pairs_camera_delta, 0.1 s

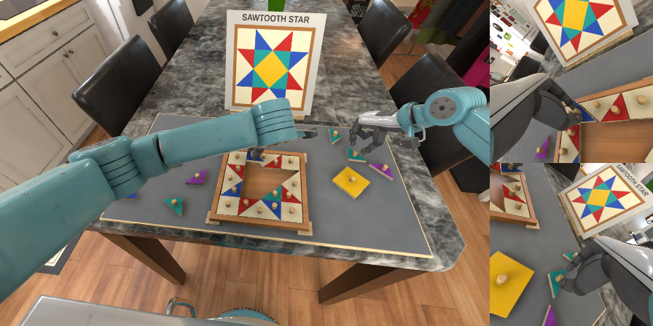R 317 -48 610, 0 62 78, -54 -66 52, 10, tips 16 30 124, 15 65 126, 6 44 74. L 20 -29 580, -1 60 80, 37 75 -56, 1, tips 15 -35 124, 16 -56 125, 7 -45 63. Base. Camera 1418, 0 -62 -78

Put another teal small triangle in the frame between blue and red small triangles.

R: position x=+0 y=+2 z=+2 rotation rx=+0.0 ry=+0.1 rz=+0.0 grip=+1 thumb thumb_x=+0 thumb_y=+0 thumb_z=+0 index index_x=+0 index_y=+0 index_z=+0 middle middle_x=+0 middle_y=+0 middle_z=-1 | L: position x=-1 y=+2 z=+3 rotation rx=+0.0 ry=+0.1 rz=-0.3 grip=-1 thumb thumb_x=+1 thumb_y=-10 thumb_z=-3 index index_x=+2 index_y=+10 index_z=-4 middle middle_x=+0 middle_y=+0 middle_z=+0 | base forward=+0 left=+0 turn_left=+0.0
